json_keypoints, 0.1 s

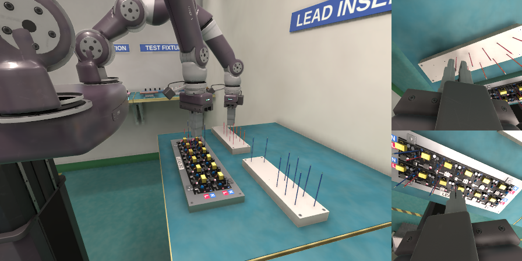R 348 18 117, 0 0 -100, 54 -84 0, 0. L 542 199 77, 0 0 -100, -53 -85 0, 12. Base. Camera 228 -516 326, 20 92 -35, 97 -22 -2
{"right": {"points": [347.7, 18.7, 237.3, 342.4, 26.8, 117.2, 353.3, 9.7, 117.3]}, "left": {"points": [542.4, 198.8, 197.1, 533.8, 185.7, 77.0, 550.8, 213.1, 77.1]}, "base": [0.0, 0.0, 0.000]}

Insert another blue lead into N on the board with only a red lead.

{"right": {"points": [348.3, 18.0, 236.5, 339.4, 32.1, 116.6, 356.6, 4.9, 116.4]}, "left": {"points": [542.6, 198.9, 197.2, 537.2, 190.9, 77.2, 547.9, 208.1, 77.3]}, "base": [0.1, 0.0, 0.000]}
